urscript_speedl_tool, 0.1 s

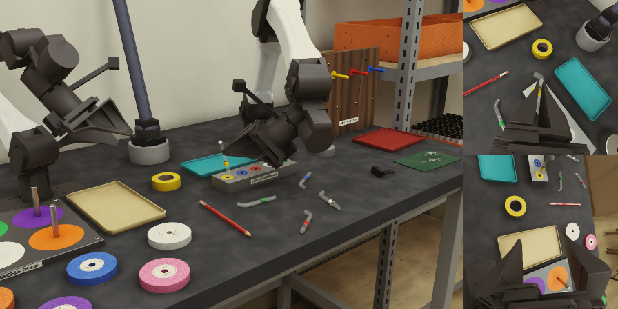R -222 278 915, 62 78 -5, 54 -47 -70, 75. L -12 330 972, -74 67 9, 13 1 99, 7. Camera 417, 0 33 94, 100 1 0

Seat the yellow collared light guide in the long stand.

speedl(in_tool([0.000, 0.000, 0.000, 0.00, 0.00, 0.00]), a=5) # right
rq_move(0) # right
speedl(in_tool([0.000, 0.000, 0.000, 0.00, 0.00, 0.00]), a=5) # left
rq_move(255) # left
